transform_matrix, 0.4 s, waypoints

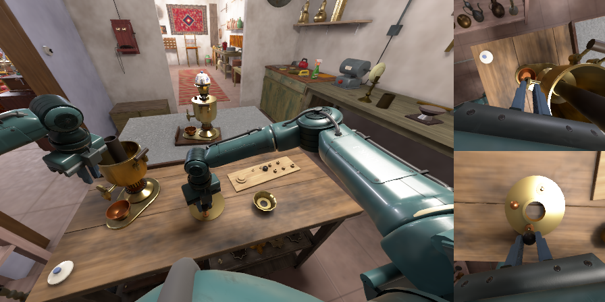R 423 -15 71, 0 0 -100, 27 -96 0, 25. L 501 292 219, 11 22 -97, 90 -43 0, 15. Base. Head -14 38. Camera 113 -21 551, 76 -19 -62, -24 -97 0
right matrix: 0.964 0.266 0.001 0.423 0.266 -0.964 -0.001 -0.015 0.000 0.002 -1.000 0.071; gripper: 0.025
left matrix: 0.420 0.901 0.112 0.501 0.873 -0.434 0.224 0.292 0.250 0.004 -0.968 0.219; gripper: 0.015
base: 0.000 0.000 0.000
head: -0.240 0.664

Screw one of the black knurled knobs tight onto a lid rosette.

right matrix: 0.964 0.265 0.001 0.423 0.265 -0.964 -0.001 -0.015 0.000 0.002 -1.000 0.058; gripper: 0.000
left matrix: 0.420 0.901 0.112 0.501 0.873 -0.434 0.223 0.292 0.249 0.004 -0.968 0.219
